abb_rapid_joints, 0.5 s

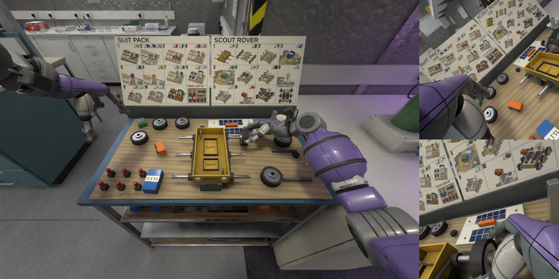R joints 59 29 -18 76 73 -65 31, 606 -145 902, -13 82 -56, 97 -2 -25, 63, tips 17 8 124, 24 86 125, 6 86 125, -10 43 56. L joints 72 61 -20 123 69 -93 28, 471 259 1080, 0 0 -100, -97 26 0, 96, tips 15 12 123, 24 -105 124, 6 -106 125, -10 -40 66. Torso joints 436. Base. Head 0 45. Camera 166 0 1322, 71 0 -70, 0 -100 0
T_ROB_R: MoveAbsJ [59.3,29.2,-18.0,76.1,73.3,-64.7,31.3], vmax, fine, tool0;
T_ROB_R: g_MoveTo 63.4;
T_ROB_R: Set_thumb [16.7,8.0,124.3];
T_ROB_R: Set_index [23.9,86.3,125.3];
T_ROB_R: Set_middle [6.1,86.5,125.1];
T_ROB_R: Set_ring [-9.9,43.5,55.9];
T_ROB_L: MoveAbsJ [71.8,60.8,-20.2,123.2,68.5,-93.2,27.6], vmax, fine, tool0;
T_ROB_L: g_MoveTo 96.0;
T_ROB_L: Set_thumb [15.0,12.3,123.0];
T_ROB_L: Set_index [23.9,-105.4,124.4];
T_ROB_L: Set_middle [5.9,-106.2,125.3];
T_ROB_L: Set_ring [-10.3,-40.3,66.1];
Set_torso [436.2];
Set_base [0.0,0.0,0.0];
Set_head [0.0,44.8];

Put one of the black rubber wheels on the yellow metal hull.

T_ROB_R: MoveAbsJ [59.4,28.5,-18.6,76.7,72.2,-64.4,32.5], vmax, fine, tool0;
T_ROB_R: g_MoveTo 48.4;
T_ROB_R: Set_thumb [17.2,24.1,123.2];
T_ROB_R: Set_index [23.3,78.4,125.3];
T_ROB_R: Set_middle [6.1,78.9,124.2];
T_ROB_R: Set_ring [-10.0,43.5,55.8];
T_ROB_L: MoveAbsJ [71.6,61.0,-20.1,123.1,68.6,-93.0,27.5], vmax, fine, tool0;
T_ROB_L: Set_thumb [15.0,12.0,123.1];
T_ROB_L: Set_index [23.5,-105.5,124.3];
T_ROB_L: Set_middle [5.5,-106.2,125.3];
T_ROB_L: Set_ring [-10.4,-40.3,66.0];
Set_base [0.0,-0.2,0.0];
